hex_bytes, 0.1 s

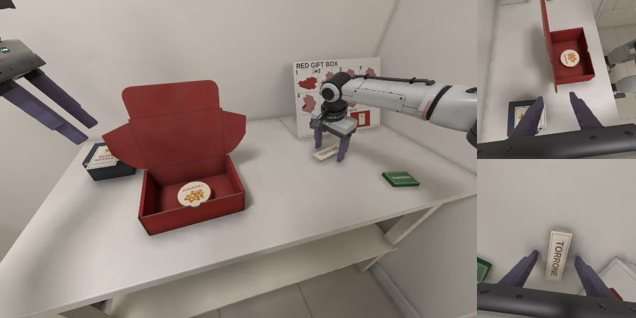R 335 394 534, 29 94 18, -51 0 86, 85. L -333 192 341, 39 91 11, 30 -1 -95, 60. Base. Head -16 39. Camera 410, 0 63 78, 100 0 0

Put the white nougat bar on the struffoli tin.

800800800800800800A54800800800800800800874800800800800800
